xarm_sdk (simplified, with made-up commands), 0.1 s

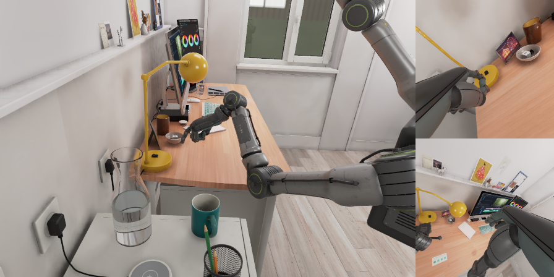R 688 -107 698, 0 0 -100, 100 0 0, 114, tips 18 -13 147, 25 124 148, 5 125 149, -15 125 145, -33 123 122. L 796 165 104, 6 7 -100, -74 -67 -9, 0, tips 39 -93 113, 34 -131 144, 7 -48 76, -12 -45 70, -26 -45 65. Camera 64 897 629, 62 -66 -43, -71 -70 5
right.set_servo_cartesian([687.6, -106.9, 698.1, -179.9, 0.1, 90.1])
right.set_gripper_position(850)
right.move_thumb(17.7, -12.7, 147.0)
right.move_index(25.1, 124.1, 148.4)
right.move_middle(4.7, 124.7, 149.1)
right.move_ring(-14.9, 125.1, 144.7)
right.move_little(-33.4, 123.0, 122.4)
left.set_servo_cartesian([796.3, 165.1, 104.3, -175.0, 0.6, -48.0])
left.set_gripper_position(0)
left.move_thumb(38.8, -92.7, 112.9)
left.move_index(34.2, -130.9, 144.3)
left.move_middle(6.7, -48.0, 76.3)
left.move_ring(-11.6, -44.5, 70.1)
left.move_little(-26.4, -44.6, 65.1)

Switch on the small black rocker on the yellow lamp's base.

finish()
